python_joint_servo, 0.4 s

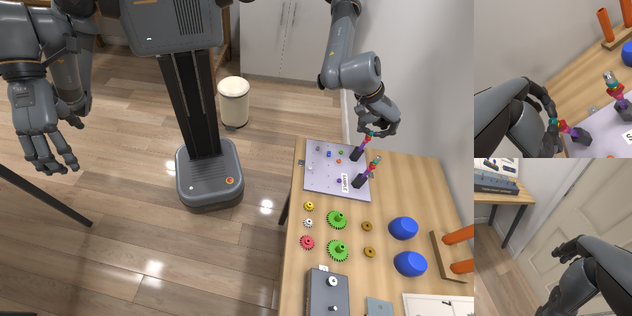R joints 14 28 -3 144 25 -115 29, 459 -244 278, 0 0 -100, 100 0 0, 96, tips 17 -13 122, 29 106 123, 6 107 125, -18 107 121. L joints -1 86 -20 117 40 -83 104, 474 513 135, -4 3 -100, -37 -93 -1, 2, tips 17 -32 107, 25 -56 109, 6 -45 63, -14 -43 56. Torso joints 683. Base. Camera 826 41 639, -57 11 -81, 21 98 -2
right.servo_j([0.252, 0.494, -0.052, 2.510, 0.436, -2.009, 0.514])
right.gripper.move(0.096)
right.move_thumb(0.017, -0.013, 0.122)
right.move_index(0.029, 0.106, 0.123)
right.move_middle(0.006, 0.107, 0.125)
right.move_ring(-0.018, 0.107, 0.121)
left.servo_j([-0.018, 1.506, -0.343, 2.038, 0.690, -1.454, 1.819])
left.gripper.move(0.002)
left.move_thumb(0.017, -0.032, 0.107)
left.move_index(0.025, -0.056, 0.109)
left.move_middle(0.006, -0.045, 0.063)
left.move_ring(-0.014, -0.043, 0.056)
torso.move(0.683)
base.move(0.000, 0.000, 0.000)

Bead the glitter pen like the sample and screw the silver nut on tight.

left.servo_j([-0.017, 1.505, -0.344, 2.037, 0.689, -1.454, 1.819])
left.gripper.move(0.006)
left.move_thumb(0.017, -0.029, 0.108)
left.move_index(0.025, -0.059, 0.109)
left.move_ring(-0.013, -0.043, 0.056)
